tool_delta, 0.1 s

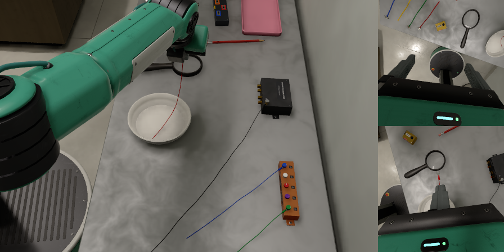R -8 598 674, 9 87 49, 98 1 -19, 0. L -124 456 918, 0 100 0, 10 0 -99, 110. Camera 757, 0 79 62, 100 0 0

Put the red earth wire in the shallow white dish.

R497475518518500469500 L500500500
